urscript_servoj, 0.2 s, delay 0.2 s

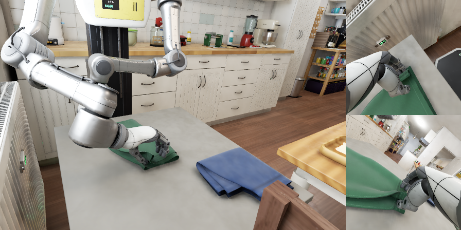R joints 35 24 -35 65 98 -67 -83, 606 -76 29, -3 37 -93, -7 92 38, 38, tips 14 24 134, 25 78 135, 6 78 135, -11 78 131. L joints 32 -1 -79 94 29 -82 6, 335 -175 29, -3 37 -93, -7 92 38, 38, tips 14 -24 134, 25 -78 135, 7 -78 135, -11 -78 131. Torso joints 798. Base. Camera 1077 -316 414, -76 50 -41, 52 85 7
servoj([0.6156, 0.4134, -0.6111, 1.1357, 1.7097, -1.1742, -1.4469]) # right
rq_move(162) # right
set_thumb([0.014, 0.024, 0.134]) # right
set_index([0.025, 0.078, 0.135]) # right
set_middle([0.006, 0.078, 0.135]) # right
set_ring([-0.011, 0.078, 0.131]) # right
servoj([0.5643, -0.0151, -1.3783, 1.6405, 0.5040, -1.4381, 0.1132]) # left
rq_move(162) # left
set_thumb([0.014, -0.024, 0.134]) # left
set_index([0.025, -0.078, 0.135]) # left
set_middle([0.007, -0.078, 0.135]) # left
set_ring([-0.011, -0.078, 0.131]) # left
set_torso([0.798])
set_base([0.000, 0.000, 0.0000])

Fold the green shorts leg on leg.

servoj([0.6143, 0.4188, -0.6087, 1.1420, 1.7114, -1.1775, -1.4442]) # right
rq_move(160) # right
set_index([0.024, 0.078, 0.135]) # right
servoj([0.5693, -0.0200, -1.3766, 1.6384, 0.5086, -1.4407, 0.1155]) # left
set_thumb([0.015, -0.024, 0.134]) # left
set_base([0.000, 0.000, -0.0004])
